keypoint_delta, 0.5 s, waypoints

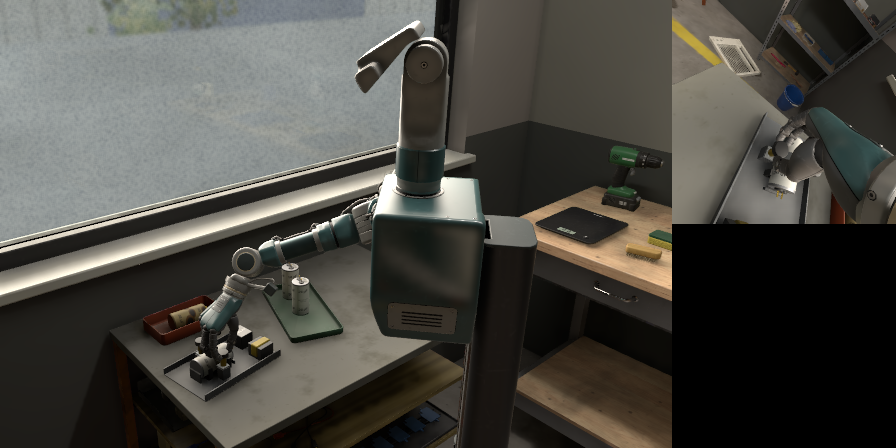R -259 903 1323, 1 100 1, -69 2 -72, 20, tips 14 30 124, 24 65 125, 6 65 124, -10 40 60, -21 40 55. Base. Camera 1800, 0 39 92, 100 -1 0

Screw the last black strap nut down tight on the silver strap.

R499500498498500472503499528t502510497i499494498m500495498r500500498l500501497 B500500500
